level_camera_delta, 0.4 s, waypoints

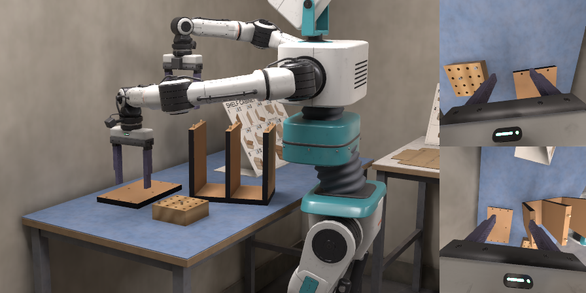R -123 316 2172, 0 100 0, 87 0 -49, 94. L -263 514 1907, 0 100 0, -87 0 49, 94. Base. Camera 605, 0 21 98, 100 0 0

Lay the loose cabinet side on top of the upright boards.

R472594511500500500500 L453535521500500500500 B500500500
